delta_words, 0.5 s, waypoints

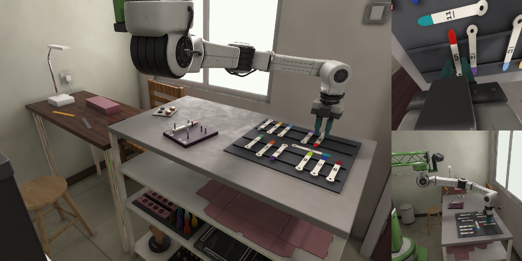R 470 426 848, 0 100 1, -78 0 63, 24. Base. Camera 1321, -1 44 90, 100 1 0

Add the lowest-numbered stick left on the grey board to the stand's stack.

R down 19 near 1 close 13 B500500500
